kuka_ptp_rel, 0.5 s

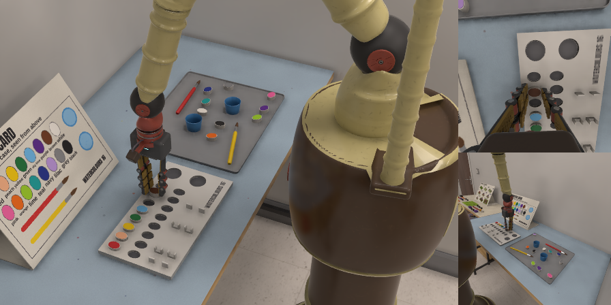R joints -2 37 44 83 0 15 103, 550 23 43, 0 0 -100, -98 19 0, 30. Torso joints 385. Base. Camera 63 1256 1284, 17 -74 -65, -97 -23 1

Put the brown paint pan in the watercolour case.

PTP_REL {A1 -0.04, A2 0.69, A3 0.01, A4 -0.52, A5 -0.01, A6 -0.16, A7 0.04}
GRIP(26.3)
